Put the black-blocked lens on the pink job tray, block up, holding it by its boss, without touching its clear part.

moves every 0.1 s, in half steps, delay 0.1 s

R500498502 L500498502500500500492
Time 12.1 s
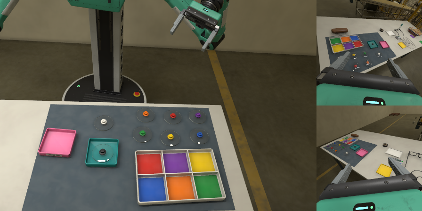C547 R357634440561534429427489432110e318687537 L535625444453549426413488547110e580674535

L491506494
L475516479500500498492
L458528462
L447538447499500496492
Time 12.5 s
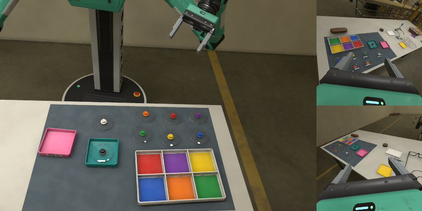C547 R357633440561534429427489432110e318687537 L530629439453550427413488547094e579674533

L440546440499502496500
L436548437499502496492e470516456
L436548439e462520452
L436550439499500496493e458522452
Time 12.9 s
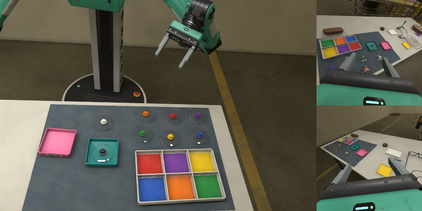C547 R357634439561534429427489432110e318687537 L517639426454551427413491548078e574676524

L438550440
L438550438501500496492
L438550438
L438550438499500496492
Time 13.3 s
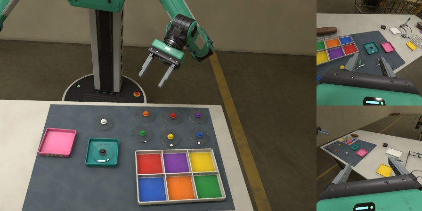C547 R357634440561534429427489432110e318687537 L504650412456552427413493548063e564680514

L438552438
L440552440499500496493
L440554440
L442556440499500496493
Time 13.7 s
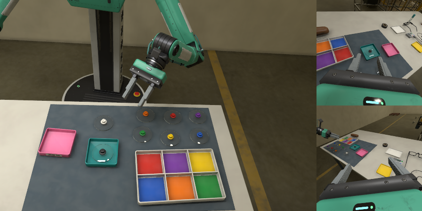C547 R357634440561534429427489432110e318687537 L490662399457553427413496549048e552684506

L444558439
L446560439501500496500e437512468
L453558446
L459554456498502498500
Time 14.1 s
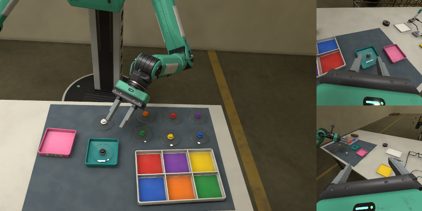C547 R356634439561534429427489432110e318687537 L479675386458555428413498549041e540686500

L474544467498502498500
L484534477500500498500
L492522488
hold
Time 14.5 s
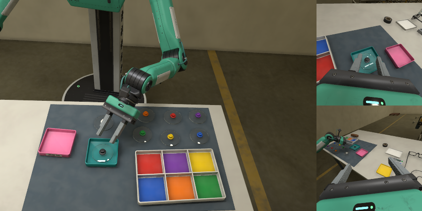C547 R356634440561534429427489432110e318687537 L474683380458556428413500550041e535687498

hold
hold
L502498500
L500502498500500500495
L496514491
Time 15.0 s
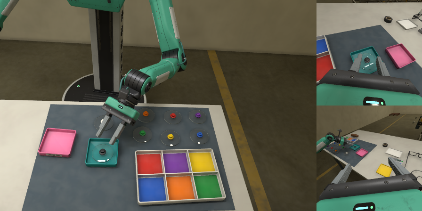C547 R356634440561534429427489432110e318687537 L474683380458555428413500550041e535687498

L495528485500500500492
L493532482
L494530487
L496522491
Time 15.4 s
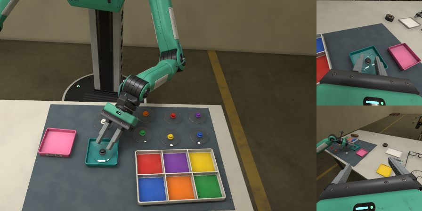C547 R356634439561534429427489432110e318687537 L473689376458556428413500550032e533687497

L499514496
hold
L502500502498500500497
L502498502498500500468
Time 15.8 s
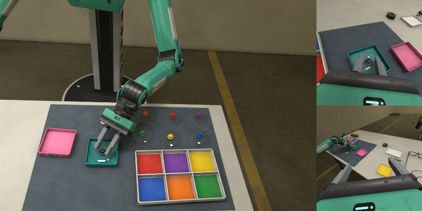C547 R356634440561534429427489432110e318687537 L472692375458556428413500550030e532687497

hold
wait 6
L502496502
hold
L502496502
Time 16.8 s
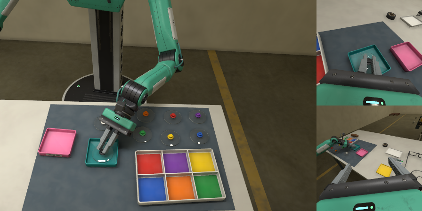C547 R356634440561534429427489432110e318687537 L472692375458555428413500550012e532687497

hold
hold
L502494502
L502474502
L497454504
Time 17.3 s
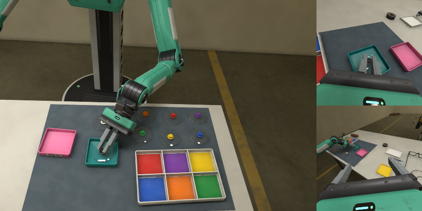C547 R356634440561534429427489432110e318687537 L472690375458555428413500550012e532687497

L477448506500504500500
L451456509500508500500
L426470515500510500500
L409482518500512500500e451498481
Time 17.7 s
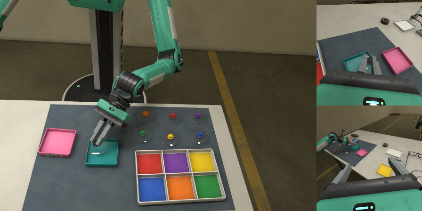C547 R357634440561534429427489432110e318687537 L463681377455555430416500554012e529685492

L403492519500514500500e444502481
L403500519500514500500
L413508518500514500500
L430512515500512500500
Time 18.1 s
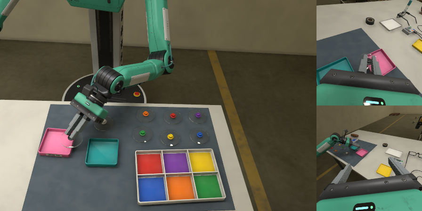C547 R356634440561534429427489432110e318687537 L442681381449556435422500562012e518685489

L449514511500510502500
L466514508500508502500
L485510505
hold
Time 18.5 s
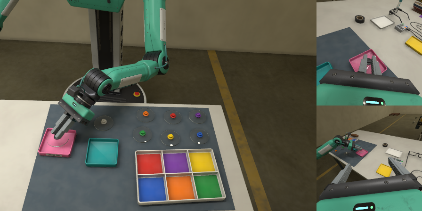C547 R356634440561534429427489432110e318687537 L434684382445555438425500566012e515685489

hold
hold
L504512503
L504528503
L502532502
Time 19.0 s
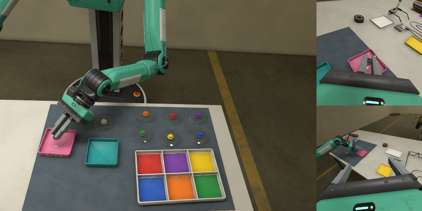C547 R356634440561534429427489432110e318687537 L434686382445555438425500566012e515686490

L502526502
L502516502
L502510502
hold
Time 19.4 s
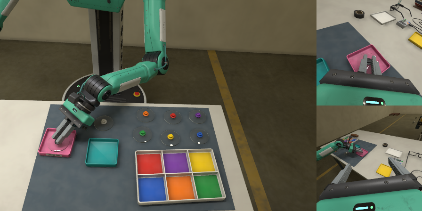C547 R356634440561534429427489432110e318687537 L434691382445555438425500566012e515687491

hold
hold
L502498502500500500519
hold
hold
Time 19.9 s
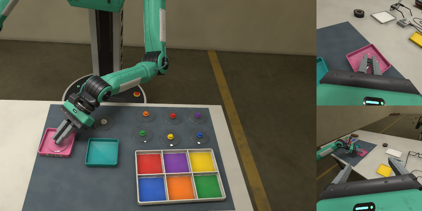C547 R356634440561534429427489432110e318687537 L434692382445555438425500566022e515687491

hold
L503486505500500500517
L509464508
L517442517500500500517
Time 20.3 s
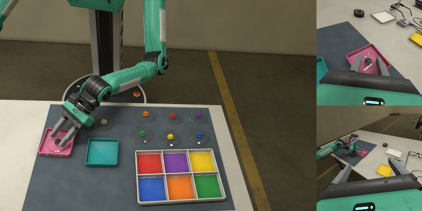C547 R356634440561534429427489432110e318687537 L434690383445555438425500566048e515687491

L527428529
L532430536500500500517
L530442534e522498504
L523464527
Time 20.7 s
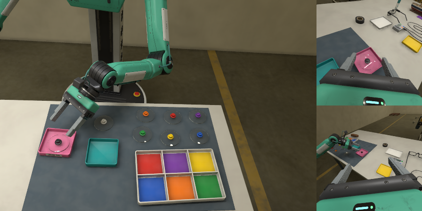C547 R356634440561534429427489432110e318687537 L440676389445555437425500566082e521686491

L510484514
hold
hold
hold
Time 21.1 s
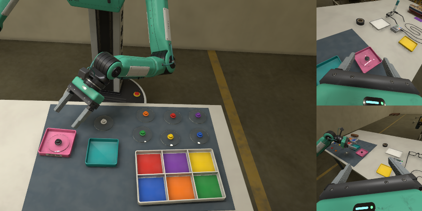C547 R356634440561534429427489432110e318687537 L442673391445556438425500566082e522686491

hold
hold
hold
hold
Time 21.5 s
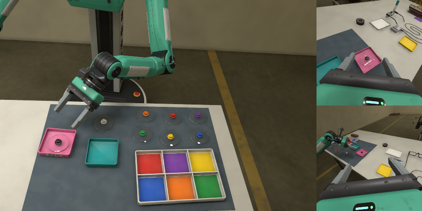C547 R356634440561534429427489432110e318687537 L442673391445555438425500566082e522686491

hold
hold
hold
